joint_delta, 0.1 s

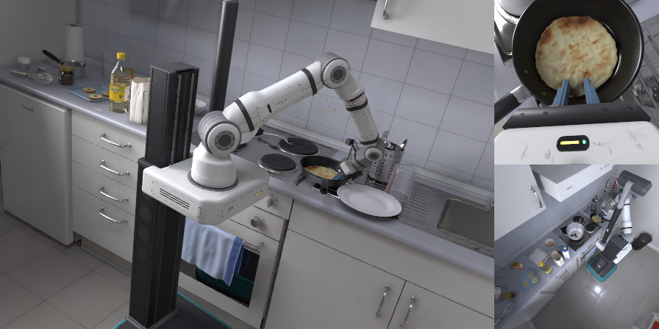R joints -55 51 91 -143 -56 -136, 284 513 21, -52 14 -84, 26 97 0, 28. Torso joints 592. Base. Camera 824 -1053 771, -47 77 -42, 80 58 16

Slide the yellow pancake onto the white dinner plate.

R499502501501502499497 B500500500
